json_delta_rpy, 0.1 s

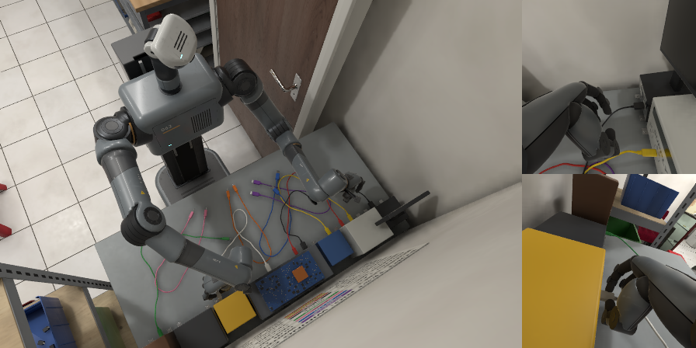R 611 -182 40, 29 -8 -95, -30 -95 -1, 3, tips 15 32 107, 25 58 109, 6 46 62, -14 44 55. L 578 431 121, 38 5 -92, 33 -94 9, 13, tips 17 -26 108, 26 -67 109, 6 -44 74, -13 -40 67. Base. Camera 674 -150 1342, -26 25 -93, 53 84 7

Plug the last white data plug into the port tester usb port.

{"right": {"position": {"x": 1.7, "y": -0.1, "z": 0.1}, "grip": 0.00}}
